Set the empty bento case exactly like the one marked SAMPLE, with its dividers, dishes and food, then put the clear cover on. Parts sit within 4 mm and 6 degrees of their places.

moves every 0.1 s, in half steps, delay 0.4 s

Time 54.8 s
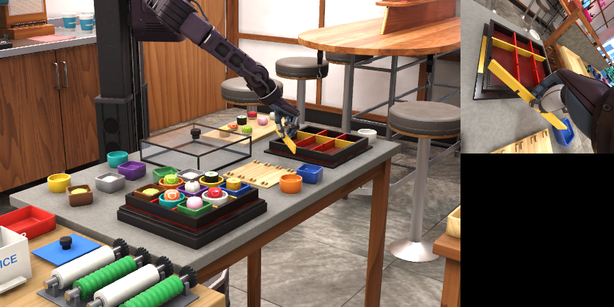C519 R540637680498600497597503526000t513533604i519546605m506545606r492534548l482534544e465551671

R547514539500456500500
R527516522499476498500
R508512509497490500500
R500504503
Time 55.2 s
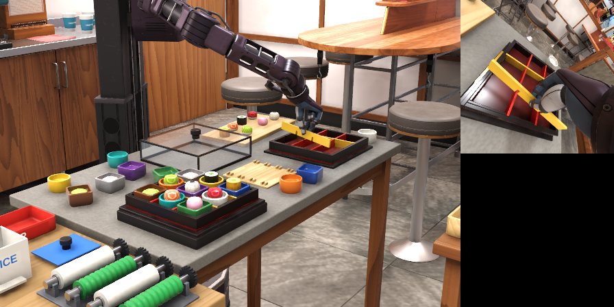C519 R555637691497600496574505567000t513533604i519546605m506545606r492534548l482534544e480562679

hold
hold
hold
hold
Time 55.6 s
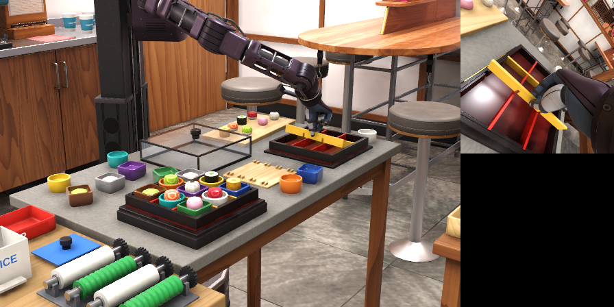C519 R560640695497600496562505578000t513533604i519546605m506545606r492534548l482534544e490568688

hold
R497498503
hold
hold
R497498503
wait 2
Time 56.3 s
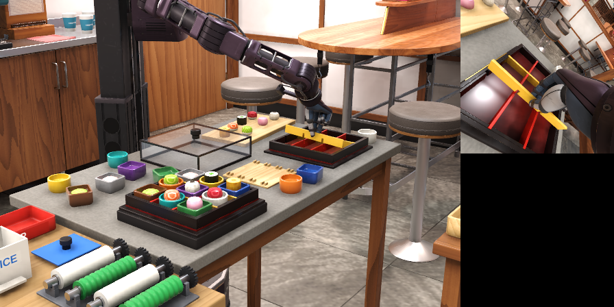C519 R560640695497600495562506578000t513533604i519546605m506545606r492534548l482534544e490568688

R498500501499498498500
R498502504496494495500
R498506504495492494500
R497506503
R498504501
R500504506
R500504506
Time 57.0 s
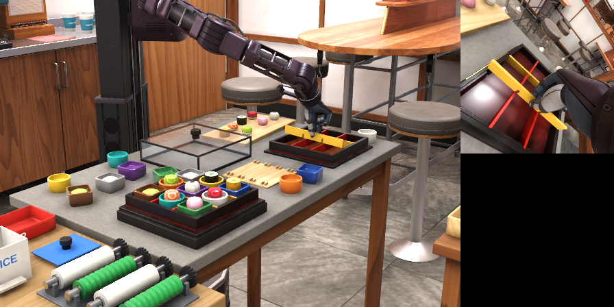C519 R560641695499600494561506579000t513533604i519546605m506545606r492534548l482534544e490568687

R500502506502500499500
R498502501506500495500
R496506498512500490500
R493508495514500488500
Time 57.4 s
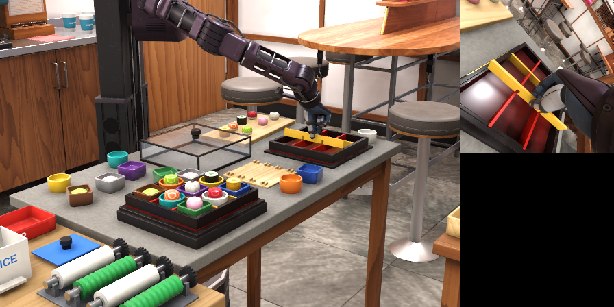C519 R560642695500600493559506580000t513533604i519546605m506545606r492534548l482534544e489569688

R495510497509500492500
R497508500
R498510504t502517493m498489494r500501499l500501499
R498510504
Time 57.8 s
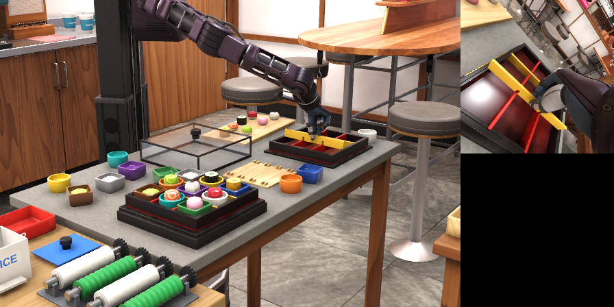C519 R560643695504600497559501581000t513533604i519546605m506545606r492534548l482534544e489571688

R497510503
R498510501t503517493m501490495r499501500
R498508501
R500506503
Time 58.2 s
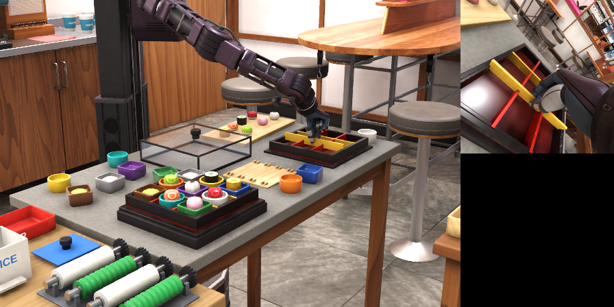C519 R560645695507600501559495580000t513533604i519546605m505545606r492535548l482534543e488573688

R498502501
hold
hold
Rt501510497i499495498m500494497
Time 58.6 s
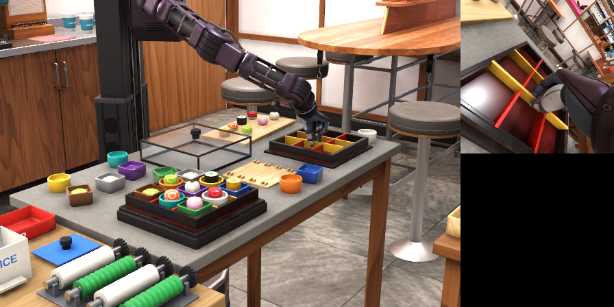C519 R560648695507600501559495581000t512533604i519546605m504545606r491536547l482535543e489575690

Rt500501500i500499500m500499500
Rt500498500i500502500m500502500
Rt500496500i500504500m500504500
Rt500491499i500509499m499510499r500500501l500500501
Rt500480500i500520500m500521499l500499503
Rt500472500i500528500m500525500r500498505
Ri500521500m501521500r500499503l501499504
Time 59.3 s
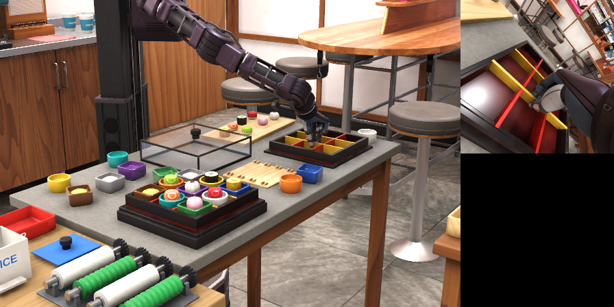C519 R560648695507600501559495581003t512532605i520547606m505547606r491536547l482535543e489575690

Rr501498504
Rl500500502
R500492503r500499503
R500476503l500500501
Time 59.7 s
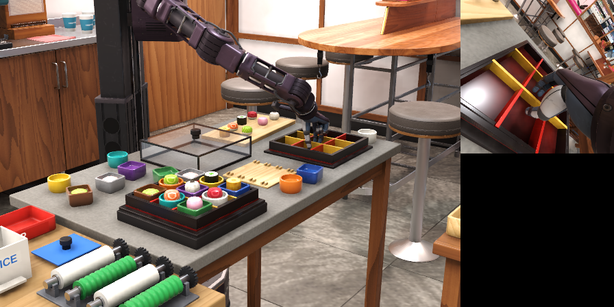C519 R560648695507600501559495580042t512513605i520568606m505567606r491535549l481534545e489575690

R498454501500500503500r500501502l501499502
R498430501499500508500l500500501e496448474
R497426503499500511500l500500501
R500438503498500510500
